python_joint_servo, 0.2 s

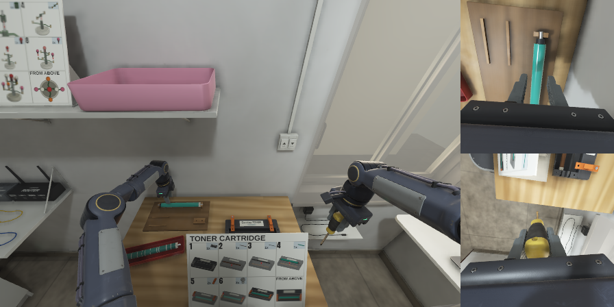R joints 37 5 24 106 -24 66 -107, 373 -359 304, 0 0 -100, 98 22 0, 32. L joints 26 71 37 44 -58 74 -82, 650 334 88, 0 1 -100, 100 1 0, 34. Torso joints 592. Base. Camera 61 0 822, 81 0 -59, 0 -100 0
right.servo_j([0.648, 0.094, 0.410, 1.844, -0.414, 1.154, -1.872])
right.gripper.move(0.032)
left.servo_j([0.445, 1.245, 0.653, 0.773, -1.017, 1.289, -1.438])
left.gripper.move(0.034)
torso.move(0.592)
base.move(0.000, 0.000, 0.000)

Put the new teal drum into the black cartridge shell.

right.servo_j([0.647, 0.094, 0.411, 1.843, -0.414, 1.155, -1.872])
right.gripper.move(0.000)
left.servo_j([0.447, 1.249, 0.650, 0.773, -1.019, 1.282, -1.437])
